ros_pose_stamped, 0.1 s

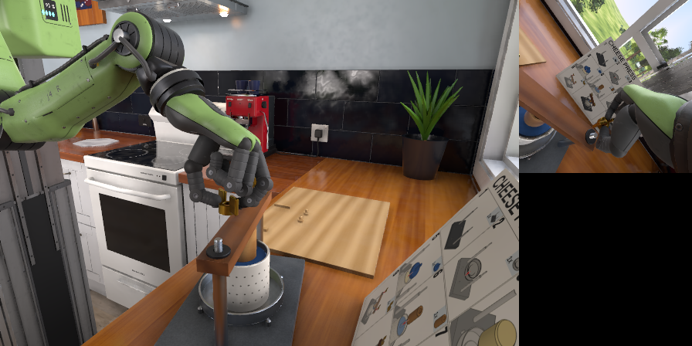R 635 -294 221, 4 -27 -96, 100 0 4, 8, tips 18 30 107, 18 62 109, 6 45 63, -10 43 56. Base. Camera 760 -613 373, -25 92 -29, 97 26 1
pose: {position: {x: 0.6349, y: -0.2942, z: 0.2210}, orientation: {x: 0.703, y: 0.697, z: -0.082, w: 0.113}}
gripper: {position: 0.0079}
thumb: {thumb_x: 0.0177, thumb_y: 0.0302, thumb_z: 0.1070}
index: {index_x: 0.0182, index_y: 0.0615, index_z: 0.1085}
middle: {middle_x: 0.0064, middle_y: 0.0447, middle_z: 0.0631}
ring: {ring_x: -0.0101, ring_y: 0.0433, ring_z: 0.0557}
base: {forward: 0.0000, left: 0.0000, turn_left: 0.000}

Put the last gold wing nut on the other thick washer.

pose: {position: {x: 0.6325, y: -0.3010, z: 0.2144}, orientation: {x: 0.709, y: 0.691, z: -0.083, w: 0.112}}
gripper: {position: 0.0000}
thumb: {thumb_x: 0.0171, thumb_y: 0.0324, thumb_z: 0.1055}
index: {index_x: 0.0192, index_y: 0.0553, index_z: 0.1057}
middle: {middle_x: 0.0064, middle_y: 0.0448, middle_z: 0.0631}
ring: {ring_x: -0.0101, ring_y: 0.0435, ring_z: 0.0558}
base: {forward: -0.0002, left: 0.0000, turn_left: 0.000}
